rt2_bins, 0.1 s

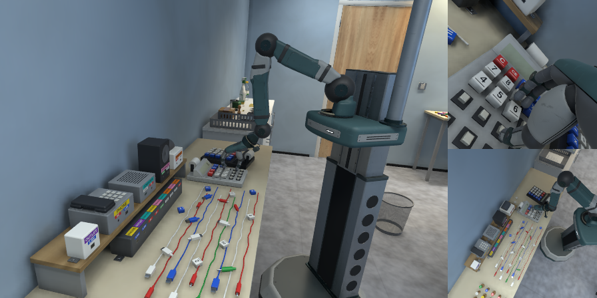R 428 -218 860, 7 -11 -99, 88 -47 11, 43, tips 15 15 124, 24 73 125, 6 73 126. Base. Camera 846 963 1373, -29 -90 -32, -96 29 5

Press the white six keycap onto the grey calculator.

0 127 129 126 132 130 125 156 128 129 128 128 128 128 128 128 128 128 128 128
